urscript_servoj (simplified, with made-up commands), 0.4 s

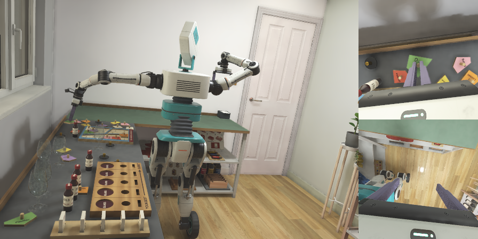R joints 17 124 12 115 -47 101 -152, 282 -373 423, 0 0 -100, 0 -100 0, 128. L joints 90 98 -113 67 -94 61 -116, 250 782 74, 0 25 -97, 100 2 1, 11. Torso joints 375. Base. Camera -1830 495 614, 94 -25 -22, -22 -97 13
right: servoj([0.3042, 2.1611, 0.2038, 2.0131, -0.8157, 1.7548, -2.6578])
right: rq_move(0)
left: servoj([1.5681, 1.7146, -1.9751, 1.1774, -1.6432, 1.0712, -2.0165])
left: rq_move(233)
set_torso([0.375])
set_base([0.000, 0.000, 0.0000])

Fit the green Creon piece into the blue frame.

right: servoj([0.3056, 2.1602, 0.2030, 2.0132, -0.8159, 1.7552, -2.6579])
left: servoj([1.5414, 1.7945, -1.8832, 1.4097, -1.7655, 1.2260, -1.5425])
left: rq_move(255)
